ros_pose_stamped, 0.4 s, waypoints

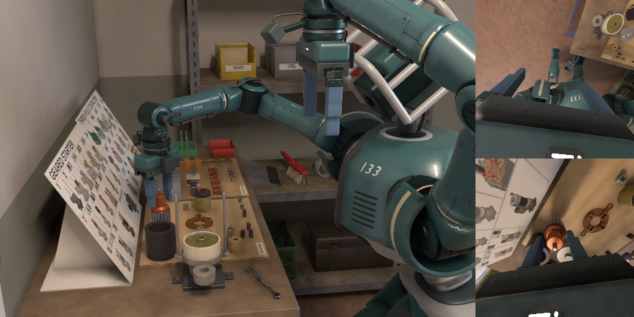R 527 -257 115, -1 0 -100, -69 -73 0, 46. L 263 188 417, 0 0 -100, 0 -100 0, 110. Base. Camera 502 987 625, -13 -94 -32, -99 14 -1
right_pose: {position: {x: 0.5272, y: -0.2574, z: 0.1150}, orientation: {x: -0.929, y: 0.369, z: 0.003, w: 0.000}}
right_gripper: {position: 0.0458}
left_pose: {position: {x: 0.2626, y: 0.1875, z: 0.4171}, orientation: {x: 1.000, y: 0.000, z: 0.001, w: 0.002}}
left_gripper: {position: 0.1100}
base: {forward: 0.0000, left: 0.0000, turn_left: 0.000}

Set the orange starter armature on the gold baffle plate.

right_pose: {position: {x: 0.5272, y: -0.2575, z: 0.1151}, orientation: {x: -0.931, y: 0.365, z: -0.001, w: -0.002}}
right_gripper: {position: 0.0198}
left_pose: {position: {x: 0.2630, y: 0.1880, z: 0.4177}, orientation: {x: 1.000, y: 0.000, z: 0.000, w: 0.000}}
base: {forward: -0.0006, left: -0.0002, turn_left: 0.000}
